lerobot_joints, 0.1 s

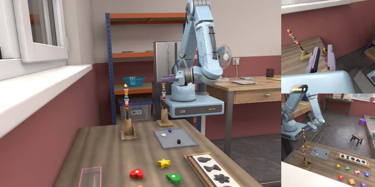R joints 4 33 1 127 -105 112 -64, 382 -197 219, -40 -91 -10, -91 38 15, 22. Torso joints 497. Camera 1278 -432 330, -97 13 -19, 14 99 -4
{"j1.pos": 3.7, "j2.pos": 32.6, "j3.pos": 0.8, "j4.pos": 127.1, "j5.pos": -105.3, "j6.pos": 111.9, "j7.pos": -64.2, "grip.pos": 31, "t1.pos": 496.5}

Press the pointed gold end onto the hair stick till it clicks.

{"j1.pos": 2.5, "j2.pos": 32.9, "j3.pos": -0.7, "j4.pos": 127.6, "j5.pos": -107.8, "j6.pos": 113.9, "j7.pos": -60.7, "grip.pos": 30, "t1.pos": 496.5}
